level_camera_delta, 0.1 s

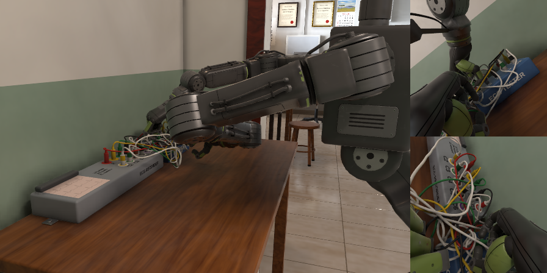R -147 274 1067, -12 99 10, -87 -6 -48, 6, tips 17 32 104, 18 63 107, 6 43 66, -10 41 61, -21 40 56. L -51 287 1031, -58 74 33, 64 67 -38, 11, tips 17 -28 106, 18 -64 107, 6 -45 68, -10 -40 61, -22 -40 55. Base. Camera 333, 0 23 97, 100 -1 0

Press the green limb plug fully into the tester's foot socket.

R502501500500500499517t500488502i499512500m500502511r500500504l500499504 L500500500500500500512t500507501i499491500m500500505r500500504l500501502 B500500500
